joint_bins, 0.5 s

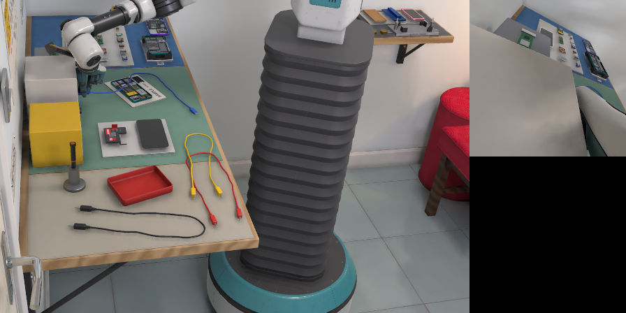R joints 14 61 54 -154 109 -42, 244 -665 54, 0 -16 -99, -98 -17 3, 8, tips 9 41 123, 25 63 127, 4 66 127, -10 43 56, -22 42 51. Torso joints 436. Base. Camera 1859 77 1020, -82 -13 -56, -21 97 8

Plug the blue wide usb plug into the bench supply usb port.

103 140 145 163 122 144 0 128 128 128 128 128 128 128 128 128 128 128 128 128 128 128 128 128 128 128
